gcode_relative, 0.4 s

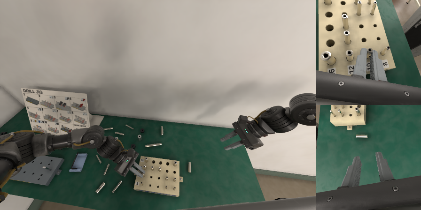R 350 -330 210, 0 57 -82, 100 0 0, 30. L 295 61 71, -40 -64 -66, -85 53 1, 9. Base. Camera 130 -7 726, 68 -5 -73, -8 -100 0

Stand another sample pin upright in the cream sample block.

T2 G91 G1 X0.8 Y1.8 Z3.7 A0.0 B0.0 C0.0 S23.6
